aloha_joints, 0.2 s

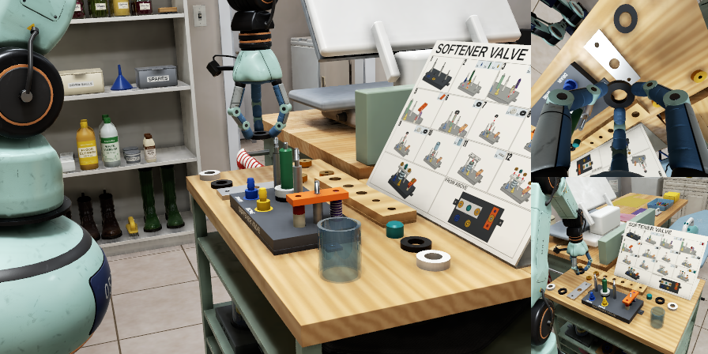R joints -32 16 112 -5 46 10, 364 231 121, 0 1 -100, 90 43 0, 36, tips 0 -26 146, 23 13 146, -22 13 146. Torso joints 286. Base. Camera 174 -890 340, 16 95 -26, 98 -19 -5
[-0.557, 0.273, 1.960, -0.085, 0.801, 0.171, 0.25, 0.000, -0.026, 0.146, 0.023, 0.013, 0.146, -0.022, 0.013, 0.146, 0.286, 0.000, 0.000, 0.000]

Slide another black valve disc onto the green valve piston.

[-0.489, 0.195, 1.960, -0.079, 0.879, 0.193, 0.15, 0.000, -0.016, 0.143, 0.011, 0.006, 0.142, -0.010, 0.006, 0.141, 0.286, 0.000, 0.000, 0.000]
